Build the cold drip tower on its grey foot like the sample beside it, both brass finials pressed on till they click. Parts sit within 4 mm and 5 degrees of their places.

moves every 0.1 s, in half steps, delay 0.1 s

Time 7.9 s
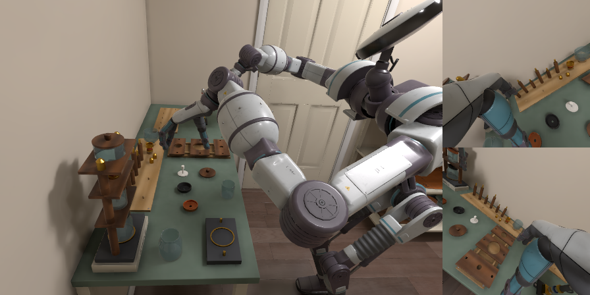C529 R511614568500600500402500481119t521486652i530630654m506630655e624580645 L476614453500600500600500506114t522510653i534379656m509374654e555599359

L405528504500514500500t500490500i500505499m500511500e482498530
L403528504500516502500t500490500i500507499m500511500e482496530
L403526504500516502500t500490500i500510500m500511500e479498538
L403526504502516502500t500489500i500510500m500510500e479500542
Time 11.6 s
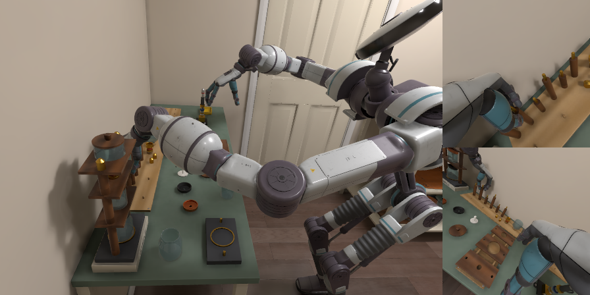C529 R511614568500600500402500481119t521486652i530630654m506630655e624580645 L425645455500600498598500481016t522460653i534424654m509425655e544604386

Lt500498499i500499500m500502499
Lt500492498i500500499m500504499
Lt500491498m500505499
Li499502500
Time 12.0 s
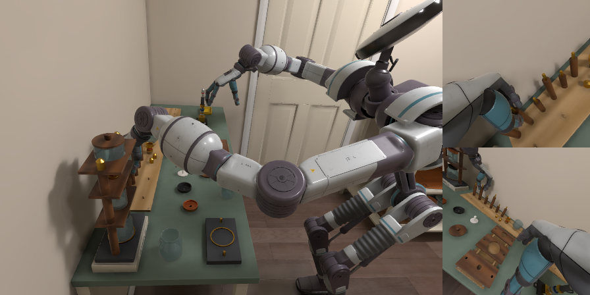C529 R510614568500600500402500481119t521486652i530630654m506630655e624580645 L425645455500600498598500481015t522460653i534425654m509425655e544604386

Ri502500500m501500500 Li499503500
Ri503500500m502500500 Lt500494499
Ri503500500m503500500
hold
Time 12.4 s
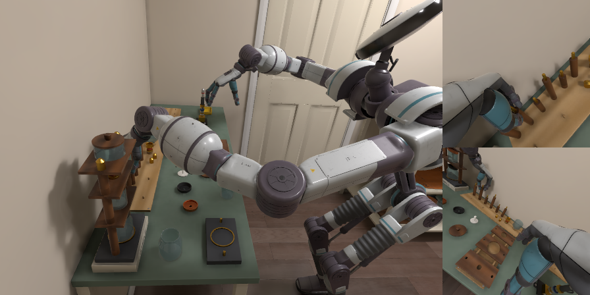C529 R511614568500600500402500481119t521486652i532629654m507630655e624580645 L424645455500600498598500481014t522459653i533426655m509425655e544604386

hold
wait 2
R484502484t500501500i500496501m500498500 L500492500t500493498i500502499
R468506468500498500500t500505501i500492501m500495500 L500484500t500492498i500503499m499505498
R446512449t500508501i500490500m500492500 L498470500
